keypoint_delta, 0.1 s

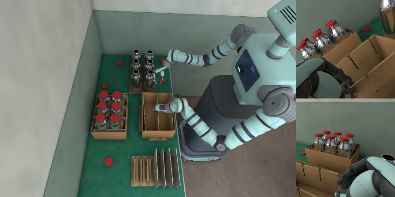R 120 883 696, 2 74 -67, -100 0 -3, 8, tips 13 29 105, 20 49 105, 5 50 105. L 119 960 527, -6 97 23, 100 6 0, 0, tips 13 -32 105, 20 -44 106, 5 -43 106. Base. Camera 1086, 5 84 54, 100 -6 0

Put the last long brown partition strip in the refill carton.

R499507491505499501496499501t500500500i500500500m500500500 L502502501498499499498499499t501494498i500503499m500503498 B500500500
